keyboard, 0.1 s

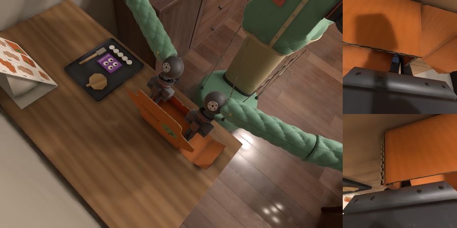R 3 841 440, -37 84 -39, 73 0 -69, 9. L 157 831 281, -40 82 -41, 72 0 -70, 7. Base. Camera 866, 10 90 42, 99 -11 0

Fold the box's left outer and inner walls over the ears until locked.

R> r6 z15 L> d1 f5 z2
